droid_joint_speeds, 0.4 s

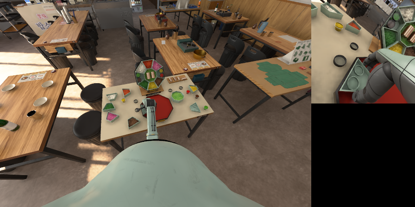R joints -6 14 86 7 -64 -11, 670 100 834, 0 0 -100, 96 28 0, 80, tips 19 10 149, 30 114 150, 8 104 150, -14 52 68. Torso joints 707. Base. Head 1 53. Camera 104 1 1679, 60 1 -80, 1 -100 0

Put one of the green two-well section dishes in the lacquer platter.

[0.00, 0.00, 0.00, 0.00, 0.00, 0.00, 0.29, -0.001, -0.029, 0.000, 0.001, 0.015, -0.001, 0.000, 0.018, 0.002, 0.000, 0.000, 0.000, 0.000, 0.000, 0.000, 0.000, 0.00, 0.00]
